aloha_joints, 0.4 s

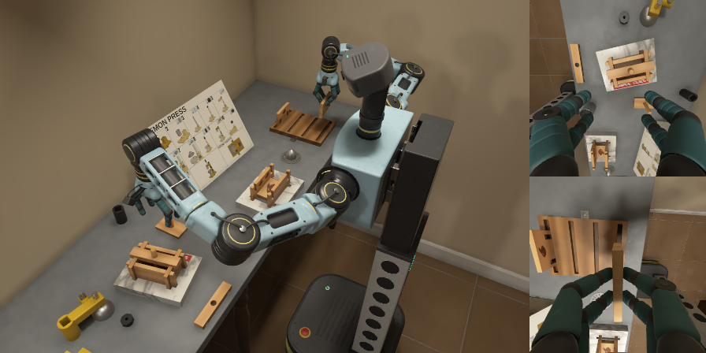R joints 122 100 -106 119 -87 107 17, 343 -438 180, 0 0 -100, -100 -6 0, 5, tips 19 -11 130, 19 11 131, -19 11 131, -19 -11 131. L joints 113 69 -88 83 -84 114 16, 462 430 283, 0 0 -100, 100 -1 0, 70, tips 19 43 131, 19 -43 131, -19 -43 131, -19 43 131. Torso joints 661. Base. Camera -170 977 1113, 37 -65 -67, -88 -48 -1
[1.971, 1.196, -1.542, 1.452, -1.462, 1.985, 0.271, 0.62, 0.019, 0.043, 0.131, 0.019, -0.043, 0.131, -0.019, -0.043, 0.131, -0.019, 0.043, 0.131, 2.138, 1.739, -1.845, 2.073, -1.518, 1.862, 0.290, 0.05, 0.019, -0.011, 0.130, 0.019, 0.011, 0.131, -0.019, 0.011, 0.131, -0.019, -0.011, 0.131, 0.661, 0.000, 0.000, 0.000]

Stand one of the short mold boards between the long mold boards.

[1.971, 1.196, -1.542, 1.452, -1.462, 1.985, 0.271, 0.62, 0.019, 0.043, 0.131, 0.019, -0.043, 0.131, -0.019, -0.043, 0.131, -0.019, 0.043, 0.131, 2.126, 1.509, -1.784, 2.215, -1.335, 1.823, 0.330, 0.00, 0.019, 0.009, 0.119, 0.019, -0.020, 0.110, -0.019, -0.021, 0.109, -0.019, 0.021, 0.110, 0.661, 0.000, 0.000, 0.000]
